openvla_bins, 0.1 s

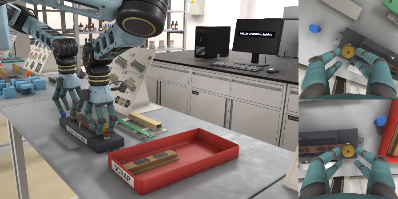R -146 84 859, -1 96 27, 58 22 -79, 32, tips 19 -24 131, 19 24 131, -19 24 131, -19 -24 131. L -290 34 1038, 0 96 27, 90 12 -42, 33, tips 19 25 131, 19 -25 131, -19 -24 131, -19 24 131. Base. Camera 1232, 0 -96 -27

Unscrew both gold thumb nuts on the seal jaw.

128 127 131 128 172 140 76 128 128 128 128 128 128 128 128 128 128 128 128 126 127 131 127 172 142 76 128 128 128 128 128 128 128 128 128 128 128 128 128 128 128
